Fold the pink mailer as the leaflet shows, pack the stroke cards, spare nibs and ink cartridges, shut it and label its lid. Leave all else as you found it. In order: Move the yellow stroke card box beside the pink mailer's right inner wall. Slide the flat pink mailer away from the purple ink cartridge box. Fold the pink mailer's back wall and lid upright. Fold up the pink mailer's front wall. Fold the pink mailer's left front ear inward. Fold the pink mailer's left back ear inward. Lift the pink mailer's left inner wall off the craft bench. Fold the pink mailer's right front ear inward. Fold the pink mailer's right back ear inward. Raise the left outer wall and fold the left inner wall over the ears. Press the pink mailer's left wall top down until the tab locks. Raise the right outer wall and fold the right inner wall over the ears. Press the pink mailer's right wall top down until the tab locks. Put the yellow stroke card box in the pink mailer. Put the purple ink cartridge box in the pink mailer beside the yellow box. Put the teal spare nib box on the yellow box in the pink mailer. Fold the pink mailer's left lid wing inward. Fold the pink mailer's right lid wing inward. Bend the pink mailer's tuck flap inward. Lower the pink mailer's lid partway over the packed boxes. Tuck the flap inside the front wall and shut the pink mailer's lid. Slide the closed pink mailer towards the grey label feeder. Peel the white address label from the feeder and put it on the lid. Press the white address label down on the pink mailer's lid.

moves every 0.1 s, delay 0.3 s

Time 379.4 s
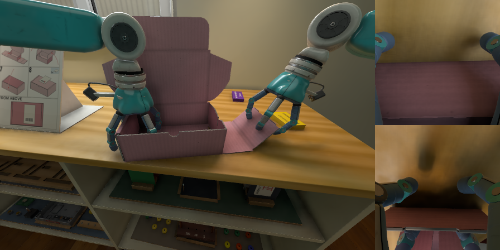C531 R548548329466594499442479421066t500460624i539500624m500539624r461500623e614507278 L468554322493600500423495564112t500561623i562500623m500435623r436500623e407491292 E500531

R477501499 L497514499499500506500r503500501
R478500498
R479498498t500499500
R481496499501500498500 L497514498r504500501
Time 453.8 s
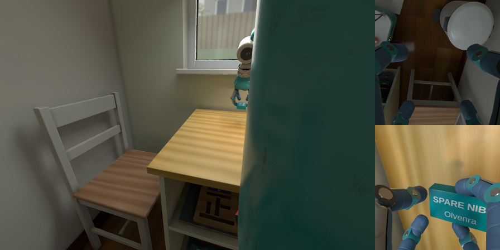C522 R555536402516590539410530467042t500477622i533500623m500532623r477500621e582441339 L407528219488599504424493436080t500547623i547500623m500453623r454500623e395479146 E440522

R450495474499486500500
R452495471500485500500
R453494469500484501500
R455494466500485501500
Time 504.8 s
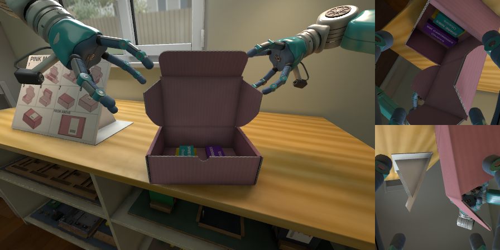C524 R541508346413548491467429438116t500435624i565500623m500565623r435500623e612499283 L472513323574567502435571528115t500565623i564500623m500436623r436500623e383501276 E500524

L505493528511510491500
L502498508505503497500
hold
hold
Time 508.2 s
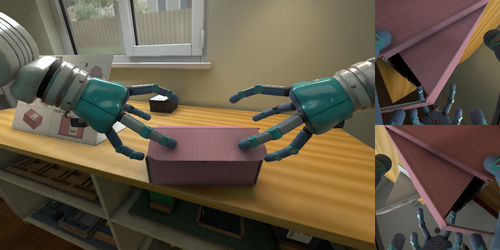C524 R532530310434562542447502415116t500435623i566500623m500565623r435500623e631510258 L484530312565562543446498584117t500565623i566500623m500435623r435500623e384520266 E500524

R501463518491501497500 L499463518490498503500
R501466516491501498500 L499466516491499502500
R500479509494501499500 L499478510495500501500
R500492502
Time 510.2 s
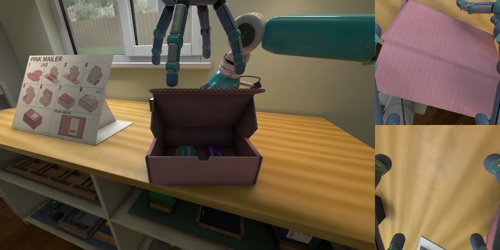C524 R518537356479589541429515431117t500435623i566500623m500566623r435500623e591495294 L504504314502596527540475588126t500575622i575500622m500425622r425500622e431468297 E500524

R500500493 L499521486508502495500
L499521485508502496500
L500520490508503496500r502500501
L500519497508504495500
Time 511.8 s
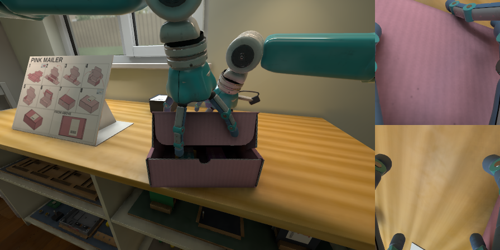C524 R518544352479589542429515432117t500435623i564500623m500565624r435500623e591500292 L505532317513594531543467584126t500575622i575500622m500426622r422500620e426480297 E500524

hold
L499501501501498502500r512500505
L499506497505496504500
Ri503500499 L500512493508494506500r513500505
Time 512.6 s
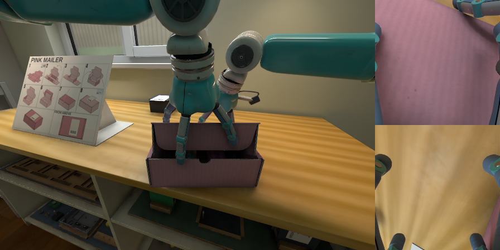C524 R518544352479589542429516432117t500435623i564500623m500565624r435500623e591500292 L505536315507592538541463583126t500575622i575500622m500426622r425500622e428480298 E500524

L497499492485504495500
R500495499 L496502491496505488500i494500503r508500503
R503477501 L496505493502501486500
R510460504i501500499 L498508496503497487500i489500505r503500501
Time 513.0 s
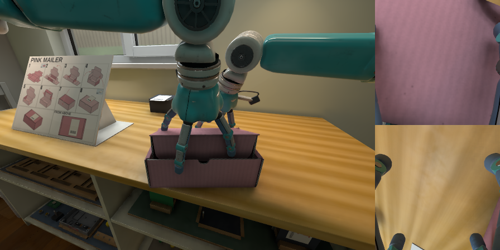C524 R518544352479589541429515432117t500435623i567500623m500565624r435500623e591500292 L505539312506596527545474585126t500575622i582500619m500426622r430500624e429482297 E500524

R524458501i499500500 L499510497501497491500i486500506r501500500
R533467495 L499510498i484500507r499500499
R524482496i498500501 L499509499i482500508r498500499
R508494499 L499507499i482500508r498500499
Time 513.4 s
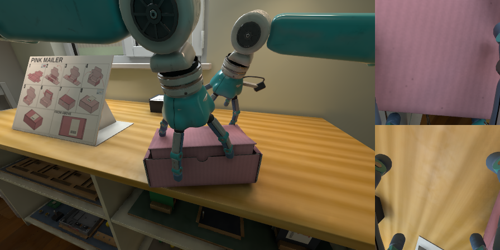C524 R524531353480588542428516432117t500435623i567500622m500565624r435500623e596494293 L505541310520592533543462582126t500575622i583500618m500426622r432500625e422486297 E500524

Li481500508r498500499
R499498499 Li484500506r497500499
R500497499t500504500i496500500m500497500r504500500 L501501497i484500506r496500499
R501490498499500500500t500512500i488500500m500489500r512500500 L501495497i483500506
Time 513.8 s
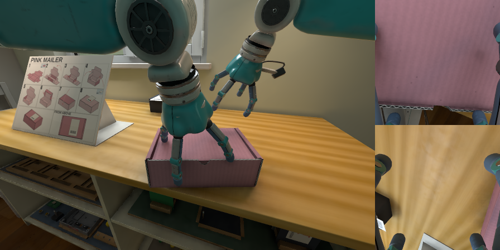C524 R530527352480589542428515432117t500435623i566500623m500565624r435500623e602491291 L504542310520592533542462582126t500575622i577500621m500426622r429500623e422487296 E500524

R505483496498501500500m500489500r512500500 L501489497497500499500
R510487492496503501500t500508500i489500500m500489500r512500500 L503493499498506507500
R514495489494504502500t500504500i489500500m500489500r512500500 L505501500498513515500i504500499
R517500489492504502500t500504500i488500500m500489500r512500500 L508506499498516518500i511500496
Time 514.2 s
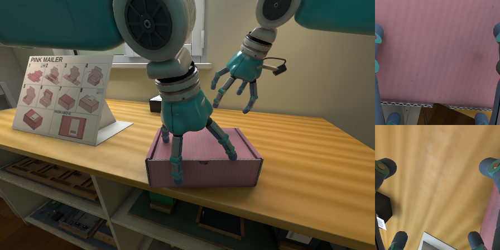C524 R531523351480589540428514432099t500445623i556500623m500557624r444500623e602489291 L504540310520593531542463583126t500575622i565500626m500426622r425500622e422486296 E500524

R517500488492505502500t500505500i488500500m500489500r512500500 L507507499500515518500i511500496
R516501488493505502500t500507500i488500500m500489500r512500500 L504507501508509512500i507500497
R516500488493504501500t500508500i488500500m500488500r512500500 L501506504515503504500i504500498
R515501488492504501500t500508500i489500500m500488500r507500500 L499504509512500500500
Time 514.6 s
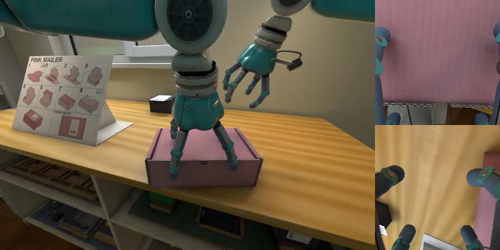C524 R537522347480592533424506435083t500449623i545500623m500546624r456500623e606489289 L506542310504596527563477574126t500575622i569500624m500426622r425500622e430482297 E500524

R515501488492505502500t500511500i494500500m500494500r505500500 L499501514504501500500
R516501488492505502500t500512500i496500500m500495500r504500500 L499500520500504500500
R517500488493505502500t500504499i494500498m500493498r506500498 L498499526500508500500
R516501488493504501500t500514495i478500491m500477491r522500491 L498499528501509500500
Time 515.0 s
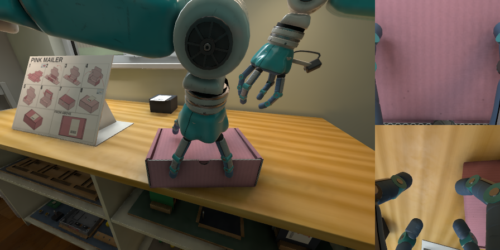C524 R544524342479595524420497441060t500459624i532500623m500533624r468500623e611489287 L507545313499591541569471566126t500575622i574500622m500425622r425500622e437481297 E500524

R516500488492504501500t500505499i495500499m500494499r505500499 L500499529501508500500r502500500
R516500488492505502500t500515495i484500493m500484493r516500493 L501499528500508500500
R516501489493505502500t500497502i511500504m500511504r489500504 L502498528500509499500
R509500493496502501500 L503498528501508499500
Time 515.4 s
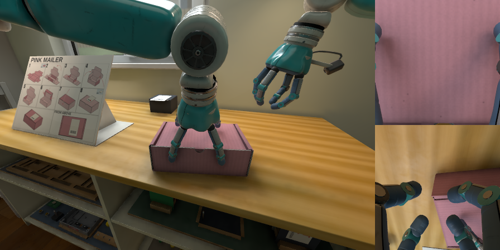C524 R551524337478597514416489447032t500473621i518500619m500519620r481500619e616490283 L506545325503591540576472558126t500575622i575500622m500424622r424500622e434480298 E500524

L503499528501508500500m500502501
R500499499 L504499527500508500500
L504496524500508500500
L501482509m500503501
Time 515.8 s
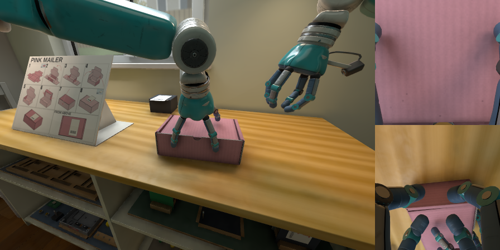C524 R556525333477597507414483453041t500472623i526500623m500526623r474500622e620490280 L507545339509591539584472547126t500575622i575500622m500424621r425500622e435481298 E500524

Rm500501500 L498465493501502499500r501500501
L497454490m500501500
L499454494m500499500r499500500
L500471497
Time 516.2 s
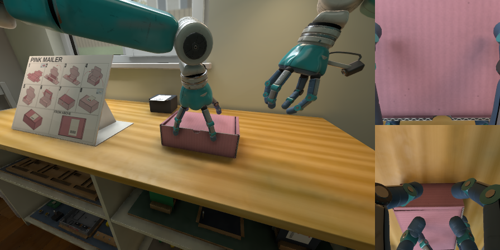C524 R556525333477597507414483453043t500471623i528500623m500528623r472500623e620490280 L508540344512592538587472541126t500575622i575500622m500426622r426500622e436480297 E500524

hold
hold
hold
R499498499 L499499499 B501499499
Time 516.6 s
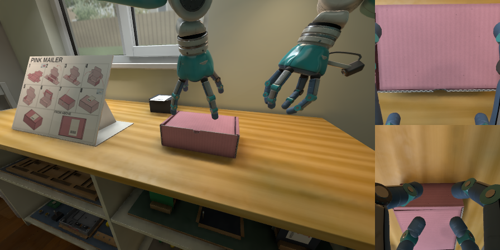C524 R556525333477597507414483453044t500471623i528500623m500529623r472500623e620490280 L507525342513591539587471540126t500575622i575500622m500425622r425500622e432471298 E500524

B510499493
B522499484
B529499485
B525499492
B512498502
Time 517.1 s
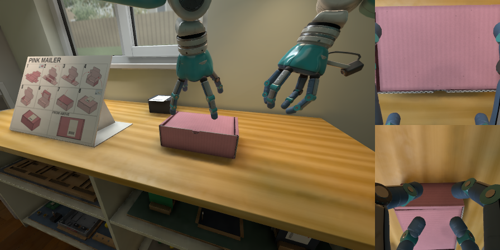C524 R556524333477597508414484453044t500471623i528500623m500529623r472500623e621490281 L507525342513591539587471540126t500575622i575500622m500425622r425500622e433471301 E500524

hold
hold
hold
hold
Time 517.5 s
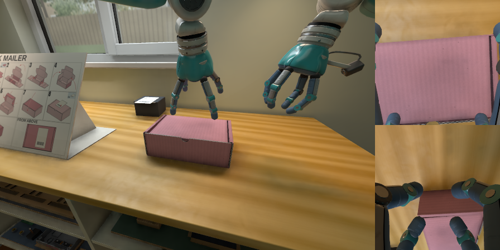C524 R556525333477597507414483453044t500471623i528500623m500529623r472500623e620490279 L507526342512592538587471541126t500575622i575500622m500425622r425500622e432471297 E500524

hold
hold
hold
R500499500
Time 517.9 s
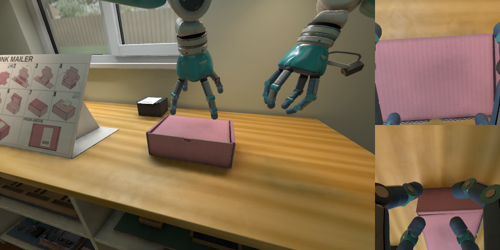C524 R556525333477597507414483453044t500471623i528500623m500529623r472500623e620490280 L507526342513591539587471540126t500575622i575500622m500425622r425500622e432471297 E500524

hold
L498499501501499499500t500494501i497500501m500505501r504500501 B500500500
R499499499 L486501510503492492500t500487501i490500501m500513501r512500501
R498500500500499500500 L472503520505484485500i488500501
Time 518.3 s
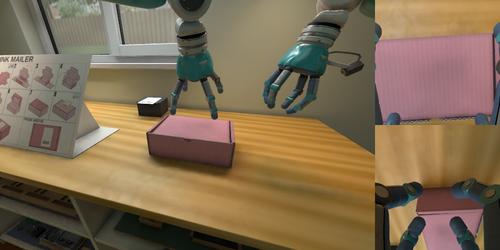C524 R556525333477597507414483453044t500471623i528500623m500529623r472500623e620490280 L507526342513591539587471540126t500575622i575500622m500425622r425500622e432471298 E500524

R497499500 L466504524506480481500t500490500i487500500m500511500r512500500
R498499500500499500500 L468505524507480481500t500493500i488500500m500511500r512500500
R499500501 L470506524507480482500t500495500i488500500m500511500r512500500
R498500501500499500500 L470506523507480481500t500496500i488500500m500511500r512500500
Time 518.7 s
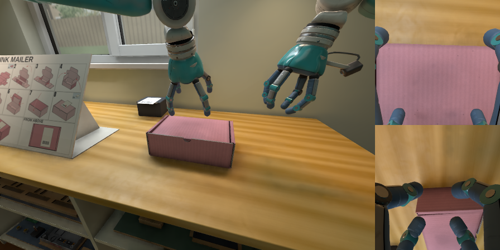C524 R555525333477597507414483452044t500471623i528500623m500529623r472500623e619490280 L499527349519587546574456552111t500562623i564500623m500438624r436500623e419475297 E500524

R498499500 L470507523507480481500t500495500i488500500m500511500r512500500
R498499500 L471508523507481482500t500493500i488500500m500511500r512500500
R499500500500499500500 L472507523507481482500t500492500i488500500m500512500r512500500
R498500500 L472508522507480481500t500491500i488500500m500512500r512500500
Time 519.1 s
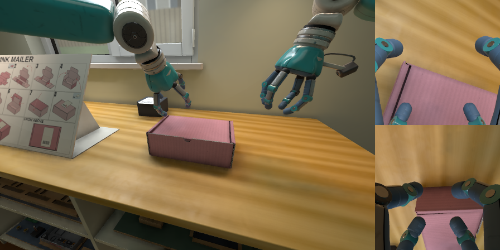C524 R555526334477597507415483451044t500471623i528500623m500529623r472500623e618490281 L487529358526576560544435563093t500556624i551500623m500449623r449500623e409482294 E500524

R498500500500499500500 L473509522507480481500t500491500i488500500m500512500r512500500
R498499501 L474509522507480481500t500491500i488500500m500513500r512500500
R498499501500499500500 L475509522507480482500t500488500i488500500m500512500r512500500
R498500500 L475509521507480482500t500487500i495500500m500506500r506500500
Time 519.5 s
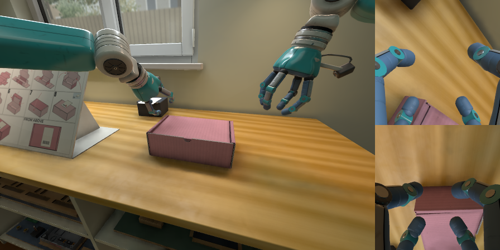C524 R554526334477597506415483450044t500471623i528500623m500529623r472500623e617491282 L473534370524559577499421561067t500545624i535500623m500464624r465500623e400497288 E500524

R499500500501499500500 L476510521507480481500t500487500i495500500m500505500r505500500
R499500500 L477510521507480481500t500495499i494500498m500507498r506500498
R498500500500499500500 L477509521507480481500t500487494i478500490m500522490r522500490
L479508520506482483500t500496499i497500499m500504499r504500499
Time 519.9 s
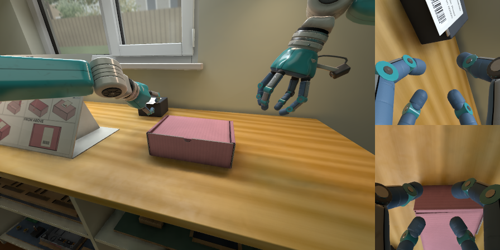C524 R553527335477597506416483449044t500471623i528500623m500529623r472500623e617491282 L461538381514545588459421546041t500531624i524500623m500476624r476500623e402510284 E500524

R499499500 L487505511504489490500t500487495i486500493m500514492r514500493
L496500502502496497500t500503503i510500505m500489505r489500505
Lt500503503m500489504r489500504
Lt500505503
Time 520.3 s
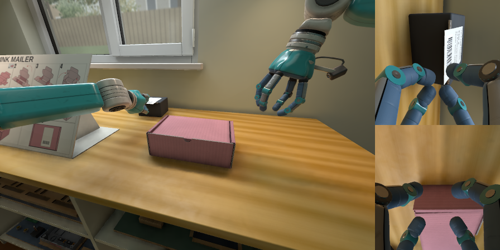C524 R552527335477597506417483448044t500471623i528500623m500529623r472500623e616491282 L451542390499535594430433524019t500520621i513500619m500488620r488500619e409518282 E500524

L500499499500500500500
hold
L501499504
L503499513i501500500
